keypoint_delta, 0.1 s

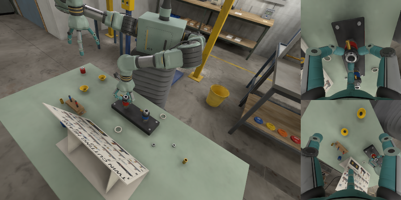R -311 375 733, 0 100 0, 96 0 -29, 142, tips 0 -82 147, 71 41 147, -71 41 147. L -65 590 572, -1 100 1, 27 0 96, 36, tips 0 26 132, 22 -13 131, -22 -13 132. Base. Camera 685, 10 71 70, 99 -13 0

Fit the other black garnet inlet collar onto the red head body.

R500500500500500500500500500 L501506500496501486504500514t500493497i491505496m509507495 B500500500
